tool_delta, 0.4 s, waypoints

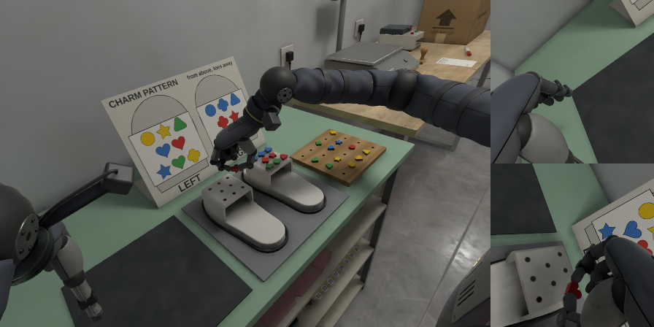R -63 380 507, -2 100 1, -100 -2 2, 7, tips 18 31 106, 18 61 108, 6 44 65, -10 41 59, -22 41 53. L -257 316 204, 0 100 0, 68 0 -73, 96, tips 15 12 123, 21 -103 125, 4 -106 126, -13 -107 121, -28 -104 102. Camera 491, -6 58 81, 100 10 0

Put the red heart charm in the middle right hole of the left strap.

R509517511499500500496t500502498i500496499m500500500r500500500l500500500 L500500500t500499500i500499500m500500500r500500500l500500500
